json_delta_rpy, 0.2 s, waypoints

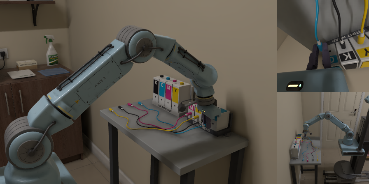R 705 -49 65, 14 -4 -99, 27 96 0, 11. Camera -62 -721 525, 53 79 -32, 83 -55 0

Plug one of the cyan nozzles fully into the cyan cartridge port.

{"arm": {"position": {"x": 3.8, "y": 8.0, "z": -3.9}, "rotation": {"roll": -0.1, "pitch": 0.1, "yaw": 13.9}, "grip": 0.01}}
